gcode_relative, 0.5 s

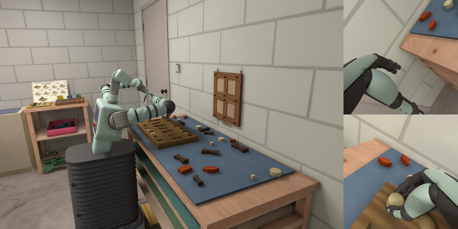R 528 137 69, -1 35 -94, 100 1 0, 21, tips 13 22 104, 18 55 105, 4 55 104. L 498 460 145, -1 -1 -100, -97 25 0, 81, tips 13 10 103, 18 -89 104, 3 -90 105. Base. Camera -101 -1505 568, 37 89 -27, 92 -40 -3

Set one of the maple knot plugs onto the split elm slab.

T1 G91 G1 X0.2 Y-0.3 Z-9.3 A0.0 B0.0 C0.0 S5.8
